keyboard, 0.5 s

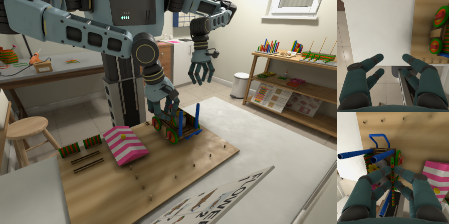R -6 290 482, 24 95 18, -76 30 -57, 1, tips 19 -9 130, 19 8 131, -19 9 131, -19 -9 131. L 151 268 738, 10 99 -14, -81 0 -58, 38, tips 19 27 131, 19 -27 131, -19 -27 131, -19 27 131. Base. Camera 429, 0 51 86, 100 0 0

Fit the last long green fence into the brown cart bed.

R> f6 x1
